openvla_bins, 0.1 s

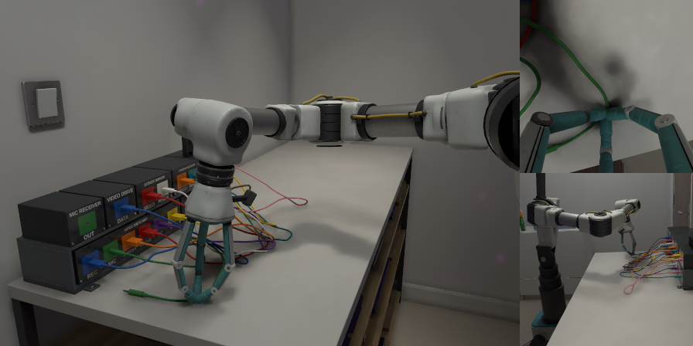R -106 209 715, -16 96 23, 20 26 -94, 0, tips 0 -6 200, 3 3 200, -4 2 201. Base. Camera 393, -1 -97 -25

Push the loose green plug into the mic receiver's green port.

128 130 122 128 138 131 27 128 128 128 128 128 128 128 128 128 128 128 128
